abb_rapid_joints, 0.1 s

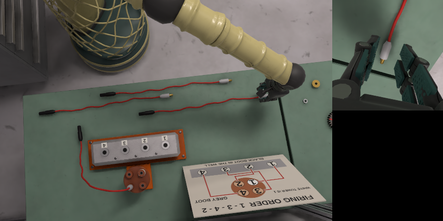R joints 101 7 20 42 -25 -62 -27, 1020 -216 70, 0 -1 -100, -59 81 0, 38. Torso joints 708. Camera 779 -643 1175, -8 16 -98, 89 45 0
MoveAbsJ [100.8,6.8,20.4,41.9,-24.6,-62.1,-26.7], vmax, fine, tool0;
g_MoveTo 37.5;
Set_torso [708.4];

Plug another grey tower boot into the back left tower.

MoveAbsJ [98.9,6.5,20.2,40.7,-24.4,-61.5,-26.5], vmax, fine, tool0;
g_MoveTo 29.1;
